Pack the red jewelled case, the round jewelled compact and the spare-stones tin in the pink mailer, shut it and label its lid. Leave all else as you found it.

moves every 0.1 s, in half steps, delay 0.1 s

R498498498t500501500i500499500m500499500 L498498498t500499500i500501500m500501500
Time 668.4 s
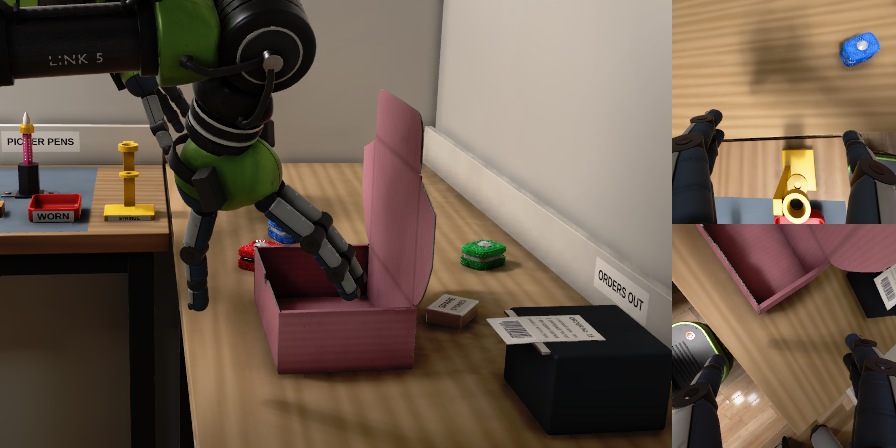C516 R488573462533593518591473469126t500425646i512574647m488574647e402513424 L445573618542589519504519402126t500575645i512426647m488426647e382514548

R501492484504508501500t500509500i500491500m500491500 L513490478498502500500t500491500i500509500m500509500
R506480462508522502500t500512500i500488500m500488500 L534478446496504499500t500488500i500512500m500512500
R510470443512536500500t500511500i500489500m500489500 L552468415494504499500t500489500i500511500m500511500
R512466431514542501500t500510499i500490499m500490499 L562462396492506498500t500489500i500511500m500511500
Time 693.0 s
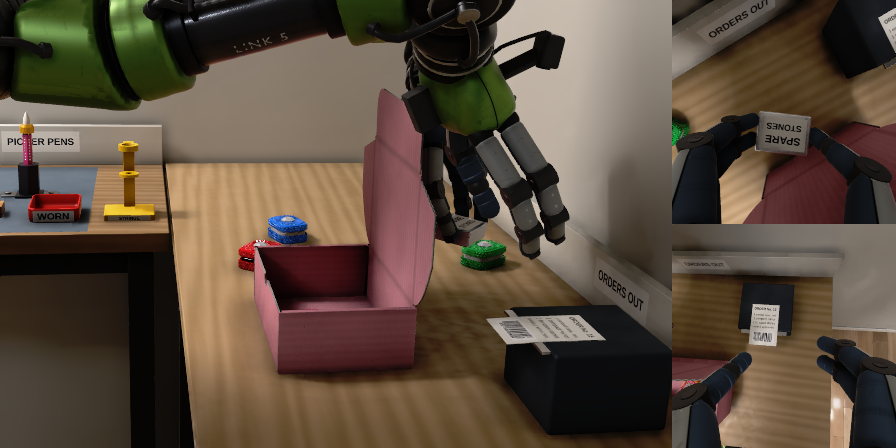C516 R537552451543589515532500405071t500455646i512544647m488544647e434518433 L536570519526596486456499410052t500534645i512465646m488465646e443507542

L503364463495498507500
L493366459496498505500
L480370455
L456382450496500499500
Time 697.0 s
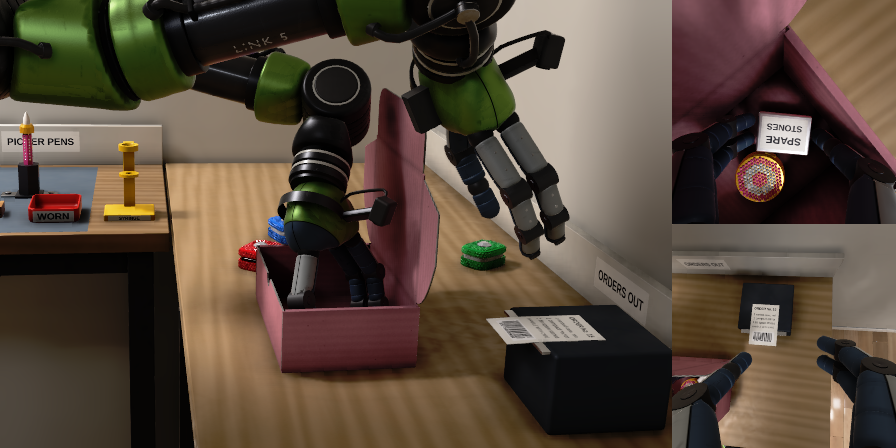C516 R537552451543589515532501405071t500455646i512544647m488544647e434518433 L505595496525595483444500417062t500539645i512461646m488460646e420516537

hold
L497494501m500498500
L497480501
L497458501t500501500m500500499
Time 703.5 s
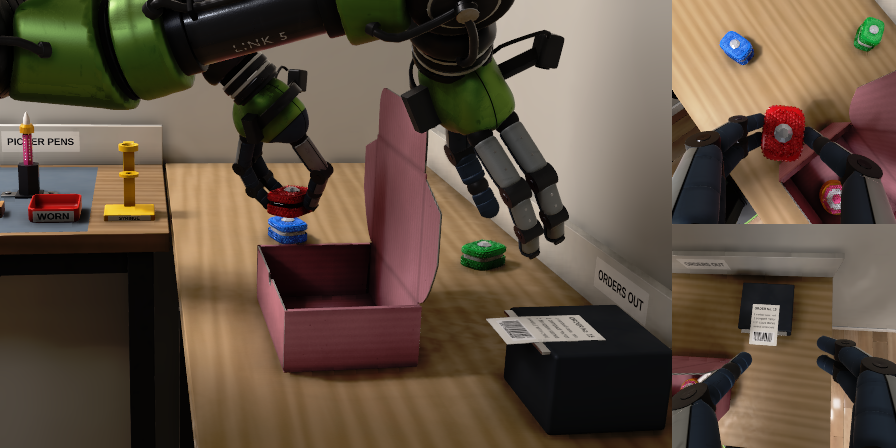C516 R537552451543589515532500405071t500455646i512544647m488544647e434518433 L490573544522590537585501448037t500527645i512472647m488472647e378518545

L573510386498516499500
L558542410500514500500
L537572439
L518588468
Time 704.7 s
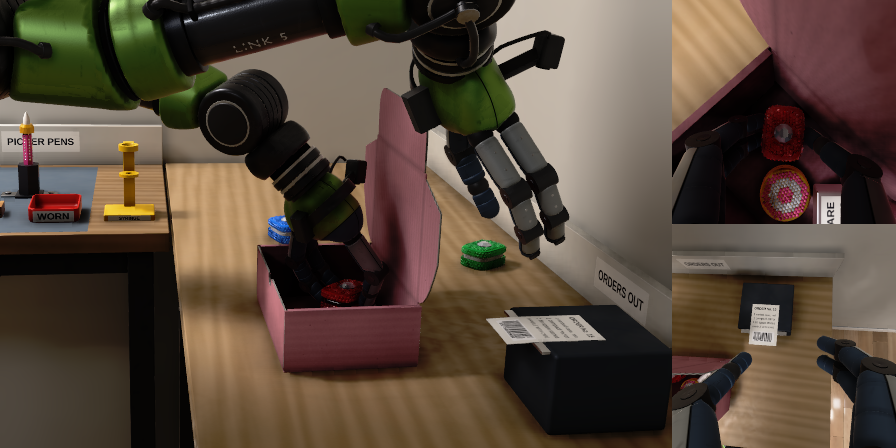C516 R537552451543589515532501405071t500455646i512544647m488544647e434518433 L506595522526591534579501439037t500527645i512472647m488472647e399520541

hold
R470498523499486496500t500508500i500492500m500492500 Lt500495499i500504499m500505499
R442498547498472493500t500512500i500488500m500488500 Lt500499500i500501500m500501500
R426502563497460490500t500512500i500488500m500488500 Lt500501500i500498500m500498500
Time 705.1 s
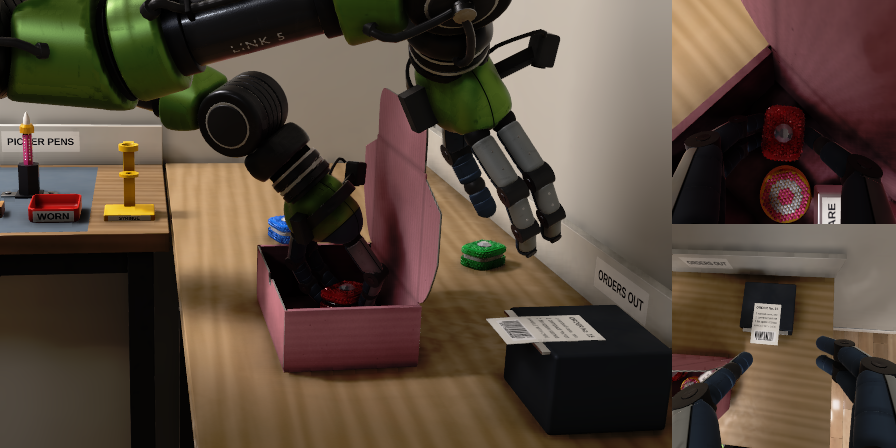C516 R535551452543589516536500407065t500459646i512541647m488541647e434518433 L506595522526591534579501439038t500527645i512472647m488472647e399520541

R429504566495456490500t500502500i500498500m500498500 L498496499t500503500i500497500m500497500
R447510559495456490500t500506499i500495499m500495499 L498486499t500504500i500496500m500496500
R464514551496454494500t500502500i500498500m500498500 L498470499i500496500m500496500
R482516544498454495500t500507499i500494499m500494499 L498446499t500503500i500498500m500498500
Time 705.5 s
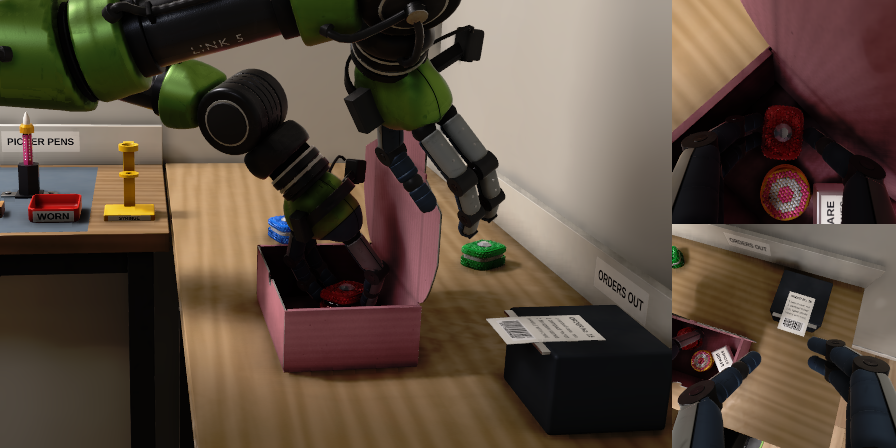C516 R525553463543587524557495418048t500467645i512533647m488533647e426519434 L505594522526590534579500439045t500530645i512469647m488469647e399520541

R492516540497454497500t500501500i500498500m500498500 L497424501500502500500t500502500
R500516547497454497500 L495400507501508498500t500502500
R507514551494458498500 L493386514503518499500
R508508543496470499500 L487396523503530497500
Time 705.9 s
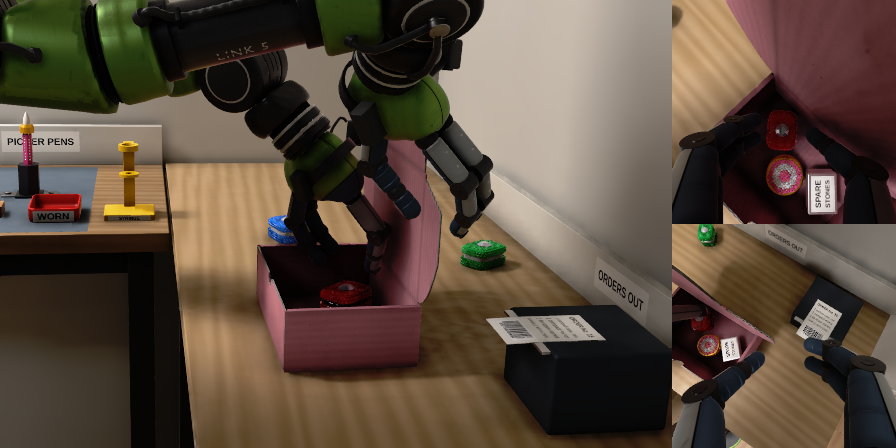C516 R524556470537587533576492435043t500470645i512530646m488530646e430519435 L505581522527590533578500437049t500533645i512467647m488467647e396520542

R504504525 L485418531506540496500
L483446534508546496500
L483464536508548495500
L484478537508548496500
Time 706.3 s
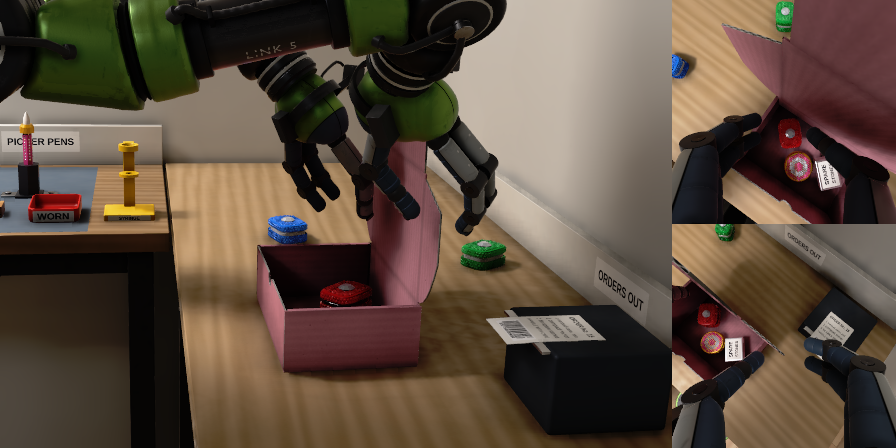C516 R524557474534587535582491443043t500470645i512530646m488530646e435518436 L503569527535589529562501422049t500533645i512467647m488467647e389520544

L486484538508548496500
L488486540508550496500
L489484543508550496500
L492482550506550496500
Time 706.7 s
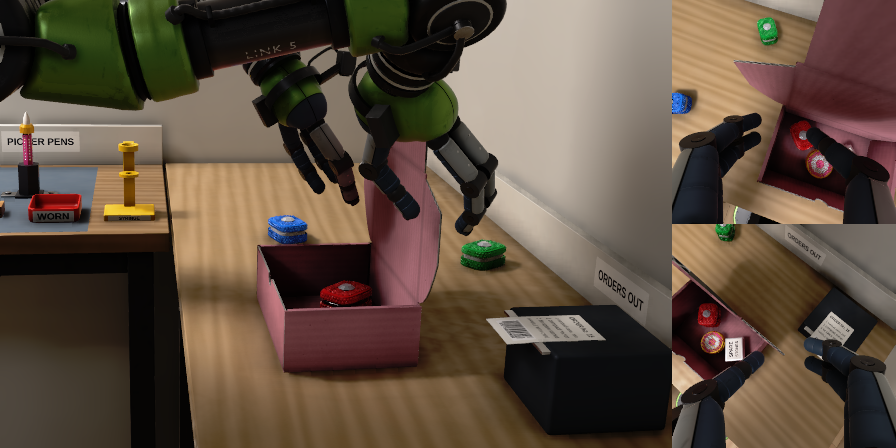C516 R524557474534587535582491443043t500470645i512530646m488530646e435518436 L501566533544587522539504408049t500533645i512467647m488467647e384519544

L497478554505550498500
L506472560504550499500
L514468560504550501500
L520472552504550501500
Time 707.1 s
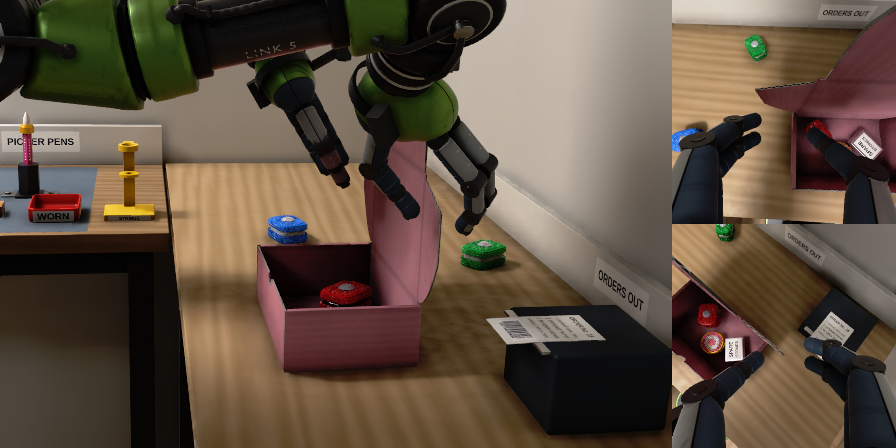C516 R524556474534587535582491443043t500470645i512530646m488530646e435518436 L502562541550586511511506401049t500533645i512467647m488467647e385519542

L522476540504550501500
L519482528504548501500
L518484519504548499500
L516488514504548499500
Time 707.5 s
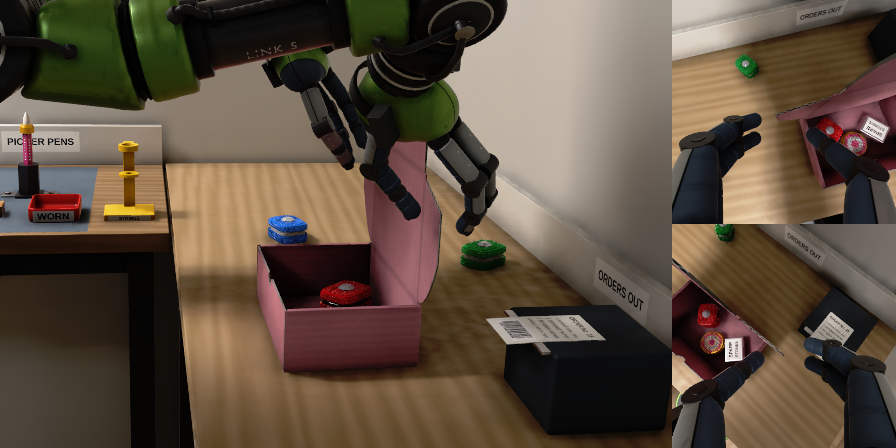C516 R525557474534587535582491443043t500470645i512530646m488530646e435518436 L505559548551586498484508402049t500533645i512467647m488467647e396520543

L516490510503550499500
L516490508502550501500
L514492507502548501500
L511494506502534501500
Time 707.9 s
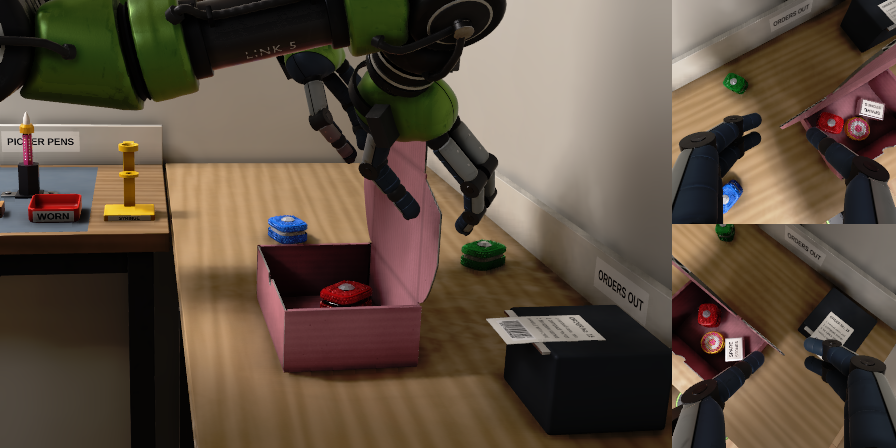C516 R524557474534587535582491443043t500470645i512530646m488530646e435518436 L508557549549586486457509410049t500533645i512467647m488467647e406519546

hold
hold
hold
hold
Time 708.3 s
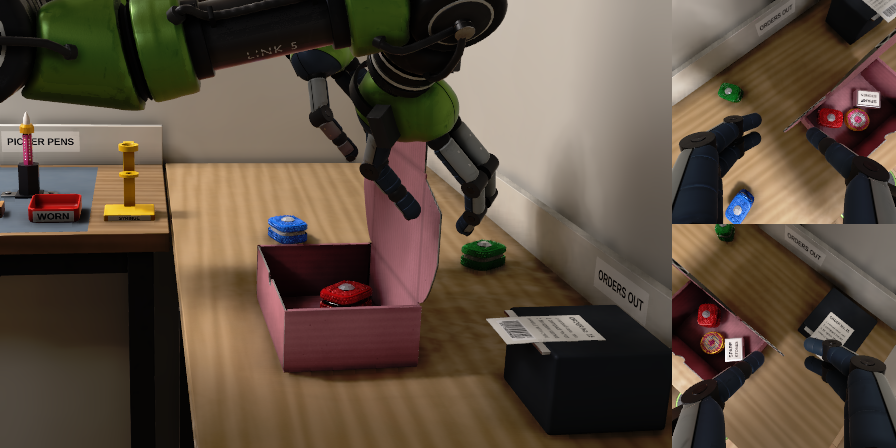C516 R525557474534587535582491443043t500470645i512530646m488530646e435518436 L509557550547586481447510416049t500533645i512467647m488467647e411518548

hold
R503504516499500508500 L509502486499500508500t500498500i500502500m500502500
R505508532496500516500 L518506473498500516500t500494499i500504499m500505499
R503510546496500518500 L521510459496500518500t500498500i500502500m500502500
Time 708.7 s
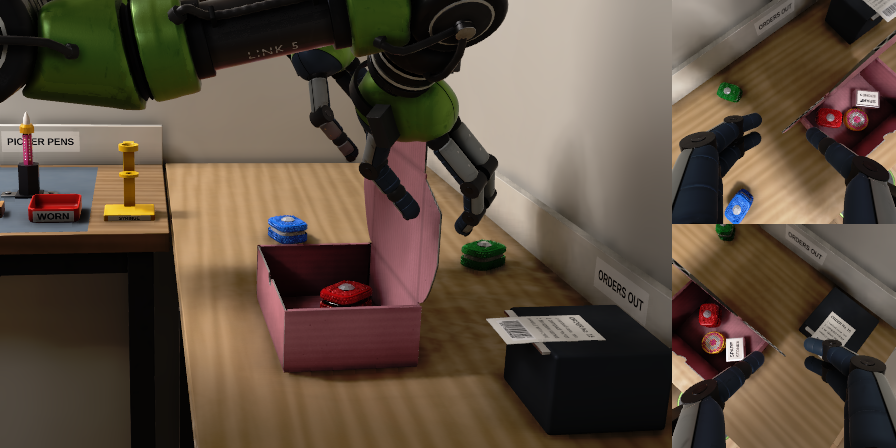C516 R525557475533588535582492443043t500470645i512530646m488530646e435518436 L510557549545587481447509416048t500533645i512468647m488468647e412518548

R497512550497500514500 L517512453497500514500t500494499i500505499m500505499
R492510552 L512512449t500501500i500500501m500499500
R487508548498502506500 L508508450499498504500m500499500
R488504534497512509500 L502504465498488510500
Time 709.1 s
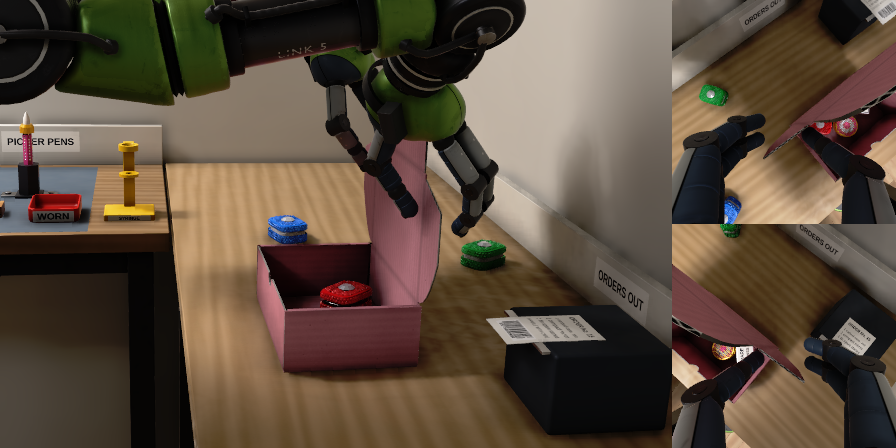C516 R525559482526591534582497443043t500470645i512530646m488530646e440517438 L513559542538590479446504416040t500528645i512472646m488472646e417517548

R494500517496522518500 L501500481498478518500m500499500
R499498504494530523500 L499498496497470525500
R501496498493534525500 L499498502496466528500
R501496498493536525500 L499498504496464528500
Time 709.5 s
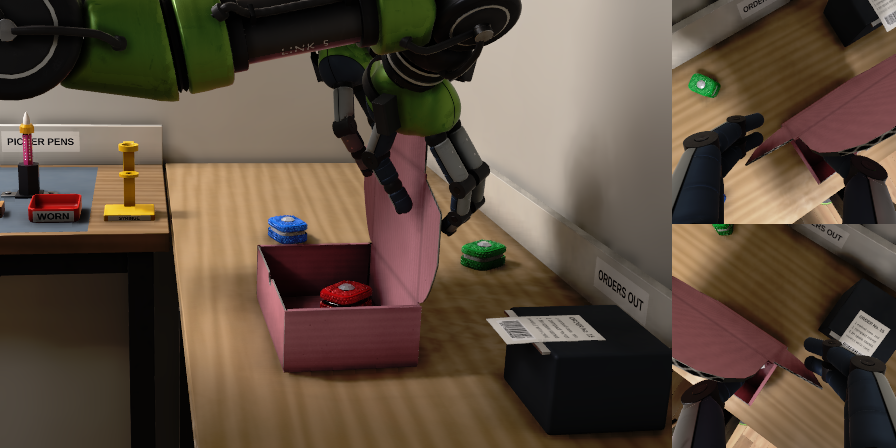C516 R524559486521594528575503434043t500470645i512530646m488530646e441516440 L513560538531593483457498410044t500530645i512470647m488470646e419517547

R497496497493538525500 L497496503494464528500
R493496495497540520500 L493494502494462521500
R489496494501542515500 L489494500495458515500
R488498493504544508500 L487496500494456506500
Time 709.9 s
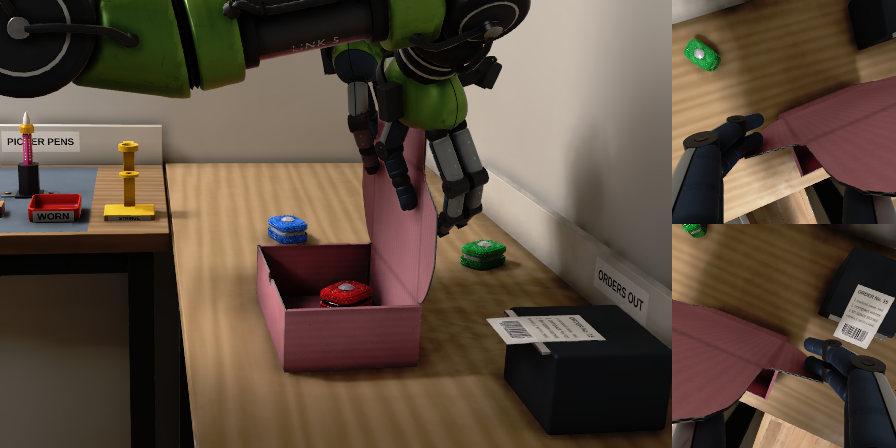C516 R524559486513597521558510419043t500469645i512530646m488530646e443516440 L513559539521597485477490403044t500531645i512470647m488470646e421516548

R485498495505546504500t500499500 L485496499495454502500
R484496496506546500500 L484498496494454498500
R483496500507546498500 L485496495493454495500t500500501
R484496503508546496500 L486496493494454494500
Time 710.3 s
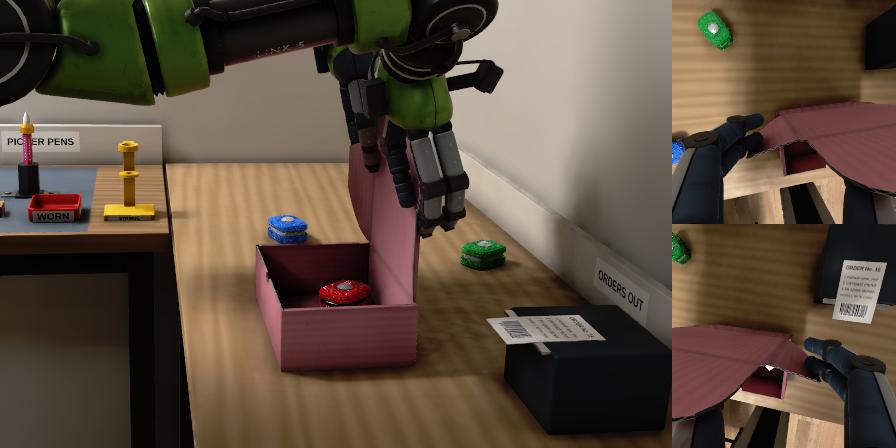C516 R522559485516597520535514407045t500468645i512530646m488530646e436517439 L511559538522597488503487401044t500531645i512470647m488470646e415518546

R483496505508546496500 L486496491492454493500
R483498507510546495500 L488496487493454491500m500501500
R482498508510544495500 L486496484493454491500
R483498513510544495500t500500501 L488498481493454491500
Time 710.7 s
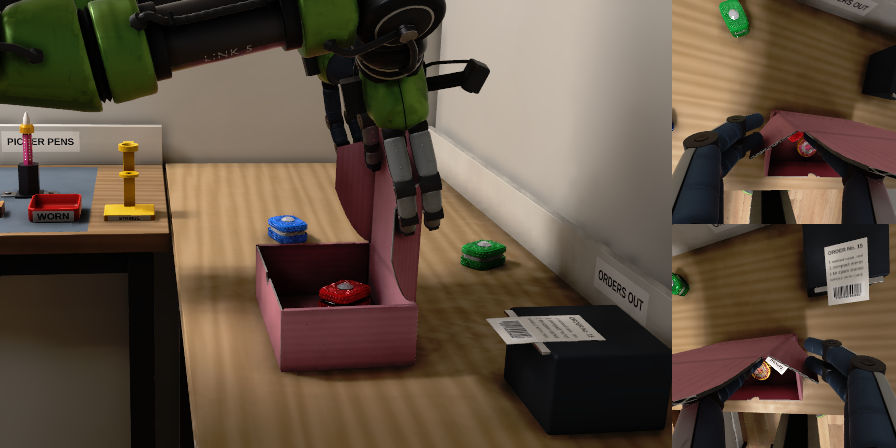C516 R519559486523595520511518402044t500469645i512530646m488530646e427519437 L509559537529595491527483405044t500531646i512470647m488470646e405519544

R481498517508542495500 L489498479493456491500t500501500
R486498514506532494500 L492498482496468494500
hold
L498498495499494497500
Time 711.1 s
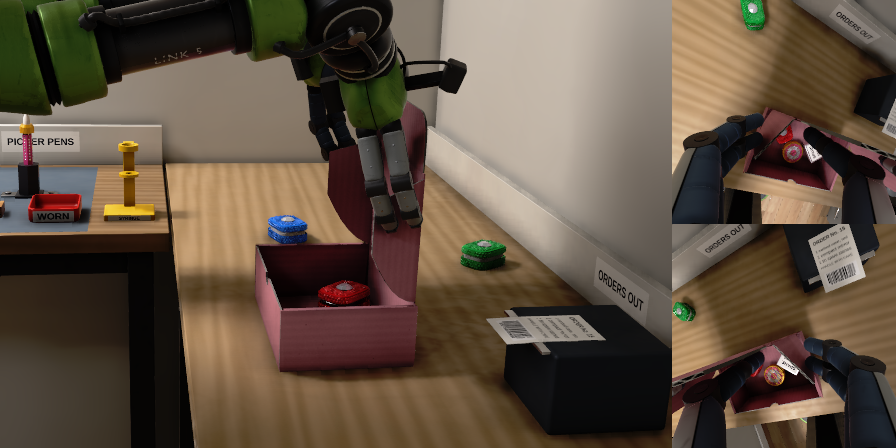C516 R517558488530594518491522403043t500470646i512530646m488530647e418520435 L508558534534594495546478414044t500530646i512470647m488470647e396520543

hold
Lt500502499
Rt500498500
Lm500502500
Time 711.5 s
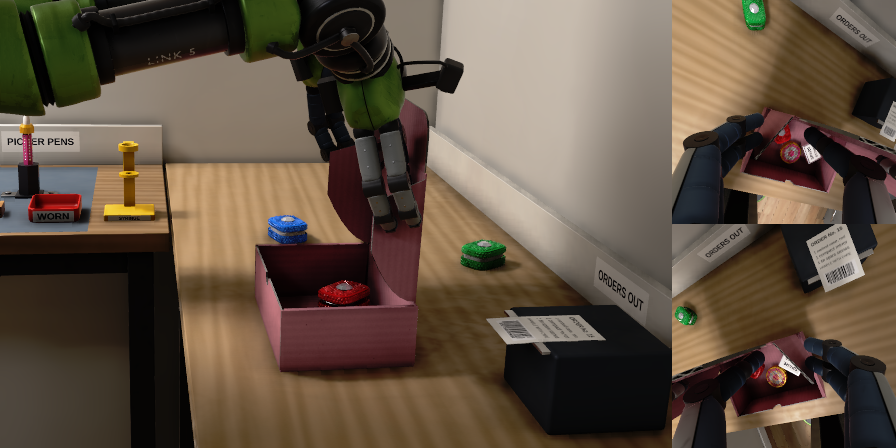C516 R517558488530594518489522403043t500470646i512530646m488530647e417520435 L508558534535594495547478415045t500532645i512470647m488469647e395520543

R496498501502492501500t500506500i500495500 L496500499498508499500t500496500i500506499m500501500
R494498500506478502500t500506500 L494500498494522500500m500501500
R492498499509464503500 L492500497490536498500i500506500m500500499
R491498501513456505500t500506500i500495500 L493498495488544498500t500496500i500505500m500501500
R491496501513454505500t500506500i500496500m500499500 L491498495487546500500t500496500i500505500m500501500
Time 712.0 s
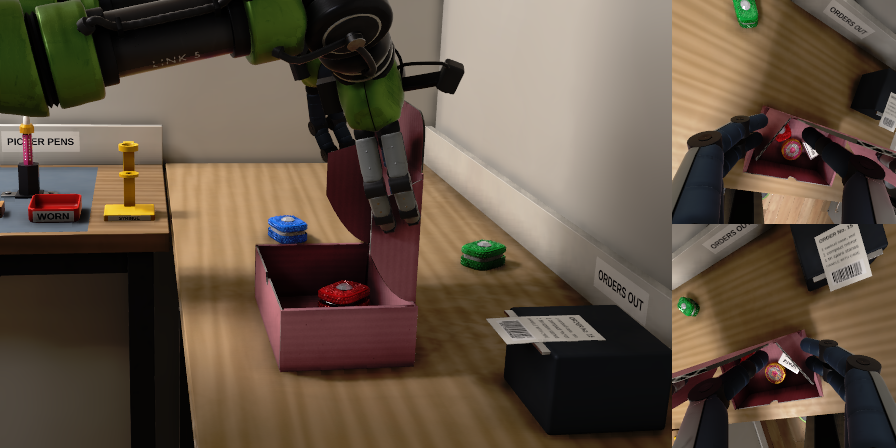C516 R516558488528593523498524403036t500475646i512526646m488531647e418520435 L507558533534593489539475411039t500528645i512475646m488469647e397520543

R489498500514454503500t500506500i500496500m500499500 L491496495485548499500t500496500i500505500m500500501
R492496499512460502500t500506500i500496500 L491496497488540498500t500496500i500505500
Rt500506500i500496500m500499500 Lt500496501i500501500
Rt500506500i500499500 Lt500496500i500501499m500500499
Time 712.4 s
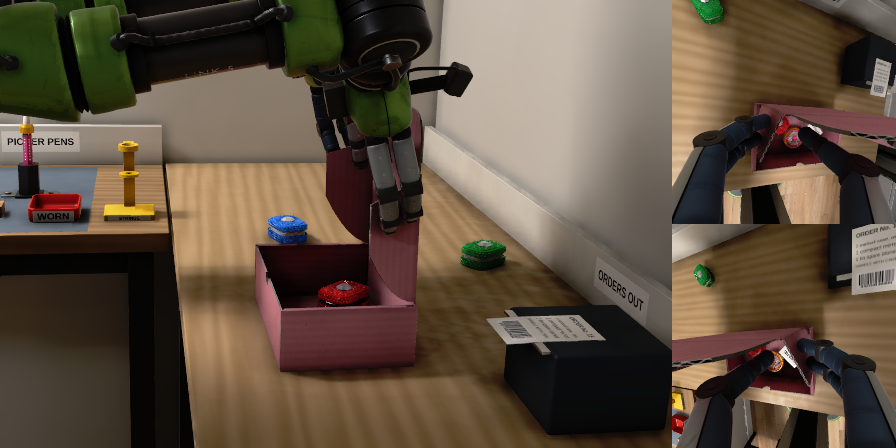C516 R515558489518592535522531408028t500481646i512522647m488532647e424519436 L506558533530592474515468406034t500524645i512477647m488468647e403519544

Rt500506500i500499500 Lt500496500
Rt500506500i500499500 Lt500495500
Rt500506500 Lt500495500i500501499
Rt500506500 Lt500495500
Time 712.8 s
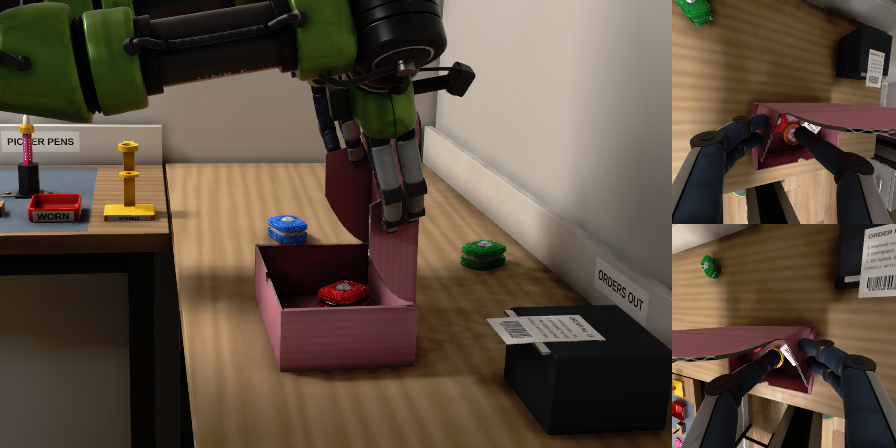C516 R515558489516591538527533409022t500489646i512523647m488532647e426519436 L506558532530591471510467406030t500519645i512475647m488468646e404519545

Rt500503499i500496499m500497500 Lt500495500i500501500
Rt500505497i500493498m500494499 Lt500495500i500501500m500500501
Rt500507495i500490497m500491498 Lt500495500
Lt500495500i500501500
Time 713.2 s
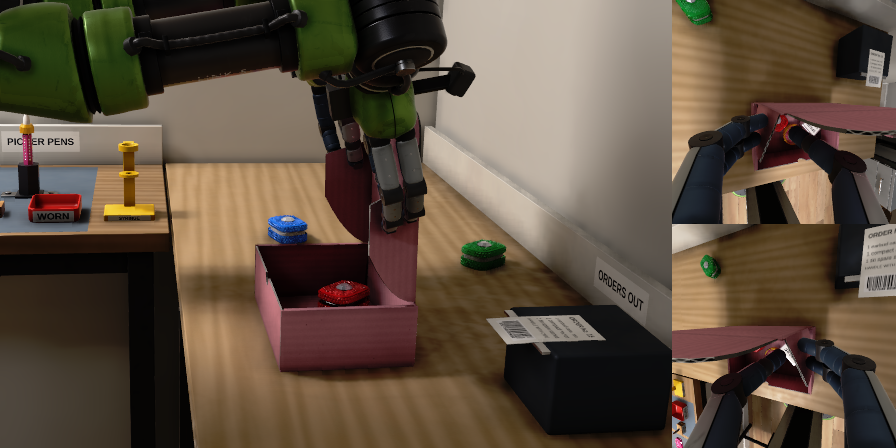C516 R515558489516591538526533409015t500494645i512523647m488530647e426519436 L506558532530591471511467406025t500513645i512474647m488468646e404519545

Rt500506497i500490497m500492498 L498500499t500495500m500501500
Ri500492498m500495499 Lt500495500
Lt500498499i500504499m500503499
Rt500502500m500497500 Lt500496497i500507498m500506498
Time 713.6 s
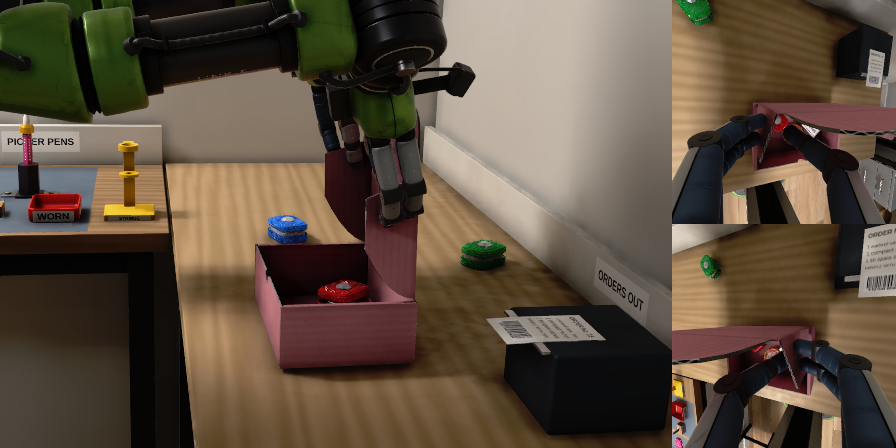C516 R515558489516591538526533409002t500501641i512517645m488523645e426519436 L506558532530591471511467406020t500507645i512473647m488467647e404519545

Ri500493499 Lt500493495i500510497m500509498
Ri500493498
Rt500503499i500492498m500496499 Lt500495498i500509498m500507499
Ri500491497
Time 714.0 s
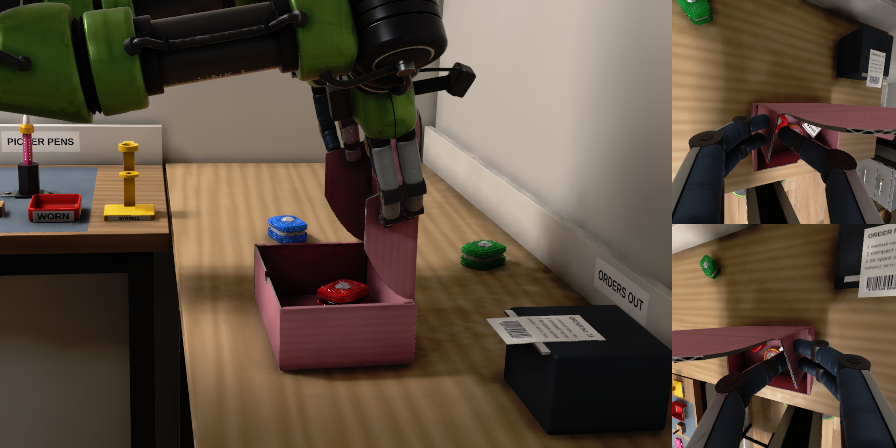C516 R515558489516591538526533409002t500501642i512518646m488522645e426519436 L506558532530591471511467406011t500502642i512476646m488473646e404519545

Lt500498500i500507499
Rt500503499i500490497 Lt500498500i500507499m500503500
Lt500498500i500508499
Lm500503500
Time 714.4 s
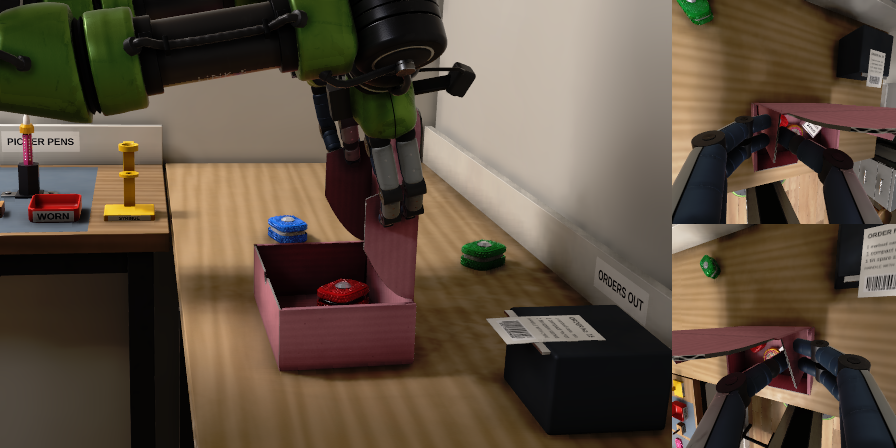C516 R515558489516591538526533409001t500502642i512518646m488522645e426519436 L506558532530591471511467406003t500498641i512479646m488477645e404519545

Rm500496499 Lt500498499i500509498
Rt500504498 Lt500497499m500503499
R490502505502510494500 L494502494500490494500
R481504506505524487500 L487504489501476485500
R474506508508534479500 L482506485501466479500t500497499i500509498
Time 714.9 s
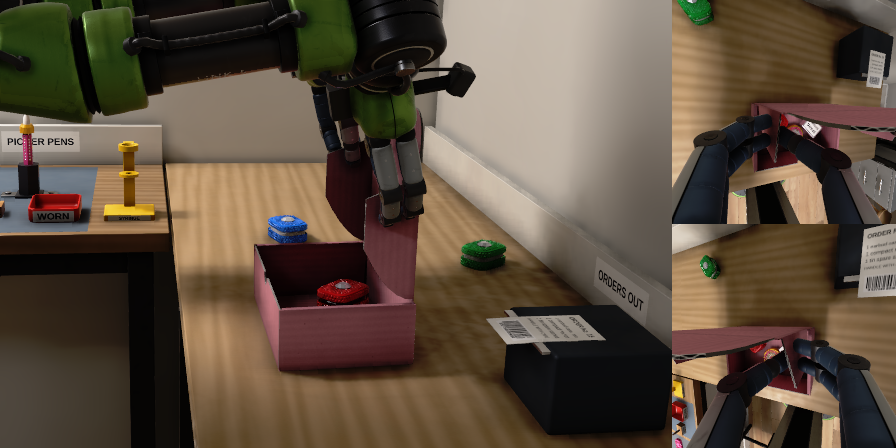C516 R515558489517591538526533409000t500502642i512518646m488522645e425519436 L506558532530591472512467406001t500498641i512479646m488479645e403519545

R470506506509538476500 L479504482500460477500
R470506506510540474500i500489497 L479506482499458474500
R473508505511538474500 L480508484499458474500i500511497
R470514502513528469500 L475512487499470468500m500502500
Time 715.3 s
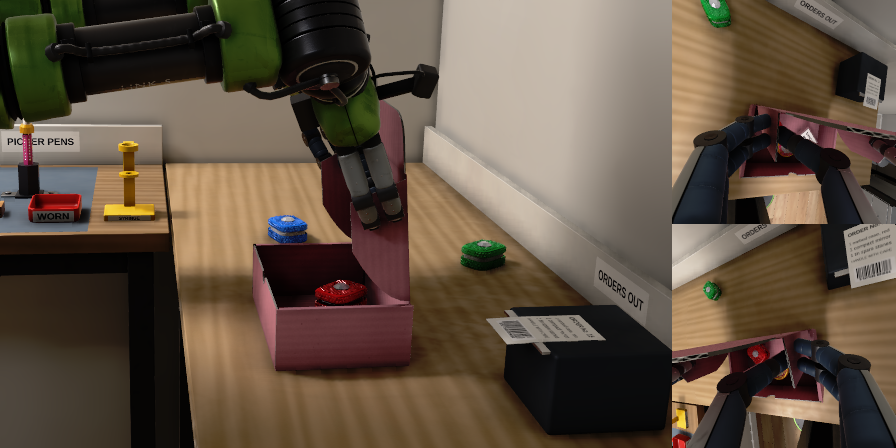C516 R511559490535587536511534407001t500502642i512518646m488521645e410520433 L504559530546587480527465410002t500497642i512479647m488479645e389520541

R463520497512516462500 L468516488504482461500
R457526495512506455500 L460522488506492455500
R455530494511502453500m500498500 L457526489507496451500
R458534493511500453500 L457532491509500452500
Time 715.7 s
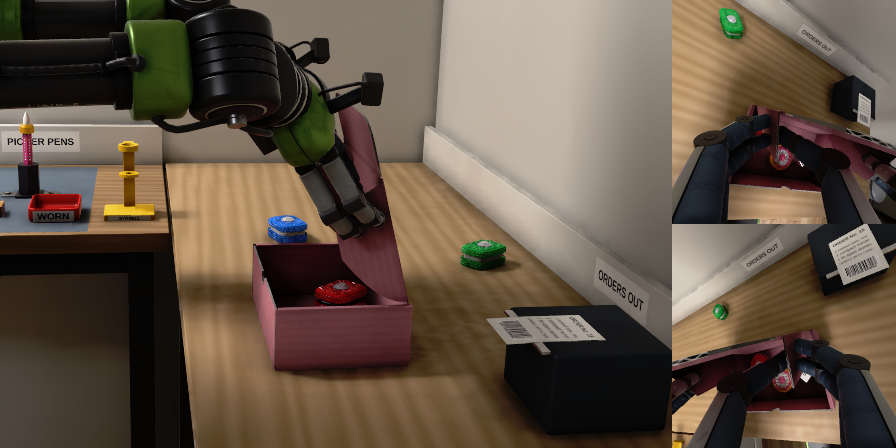C516 R507561490555575536507539408000t500502642i512518647m488521645e396517428 L500561529564576488531460414001t500497642i512479647m488479645e374517540

R460536492509500452500 L458534491510500450500
R462540493509500452500 L463538491510500450500
R466542494509500452500 L465540491510500450500
R470544494511500453500 L469542493509500452500
